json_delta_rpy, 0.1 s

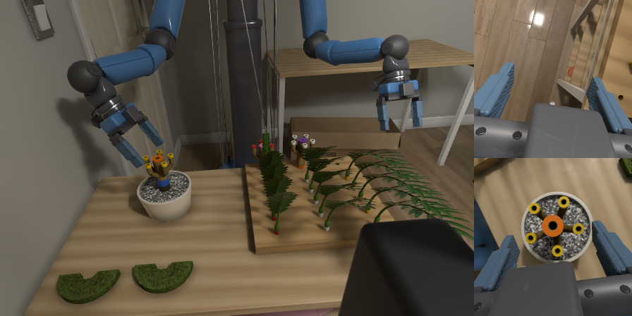R 612 -346 887, 19 49 -85, 94 -35 1, 94. L 554 383 856, 50 2 -87, 3 -100 0, 94. Base. Camera 1266 -165 1264, -84 6 -55, 11 99 -6

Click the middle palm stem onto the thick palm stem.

{"right": {"position": {"x": -1.4, "y": 13.3, "z": 7.7}, "rotation": {"roll": 0.0, "pitch": 0.0, "yaw": -3.0}, "grip": 0.94}}
